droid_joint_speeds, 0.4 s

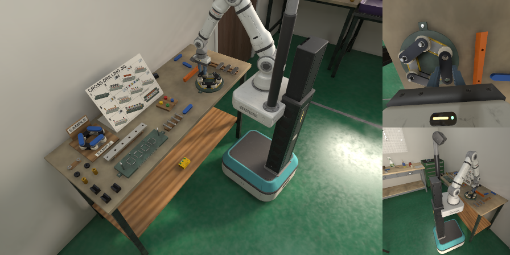R joints -16 28 124 0 28 -81, 471 121 77, 0 0 -100, 99 13 0, 29. Torso joints 540. Base. Camera -546 1135 1136, 51 -43 -75, -71 -70 -8

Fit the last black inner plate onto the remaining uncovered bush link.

[-0.01, 0.10, 0.02, -0.03, -0.14, 0.04, 0.82, 0.000, 0.000, 0.000, 0.000]
